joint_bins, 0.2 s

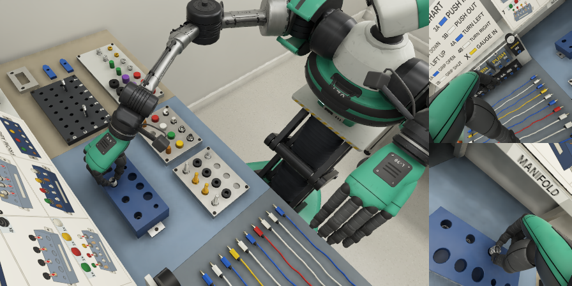R joints 94 35 -87 66 66 -59 36, 704 -207 78, -1 0 -100, 100 1 -1, 4, tips 15 34 125, 15 60 126, 7 45 65, -10 41 58, -21 40 53. L joints 104 55 -61 116 76 -100 55, 475 181 296, 0 0 -100, -100 0 0, 96, tips 15 12 123, 21 -106 124, 4 -106 125, -13 -107 122, -28 -104 102. Torso joints 235. Base. Camera 814 157 727, -47 -37 -80, -74 66 13

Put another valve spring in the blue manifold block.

126 127 128 127 128 130 128 0 128 128 128 128 128 128 128 128 128 128 128 128 128 128 128 128 128 128 128 128 128 128 255 128 128 128 128 128 128 128 128 128 128 128 128 128 128 128 128 128 128 128
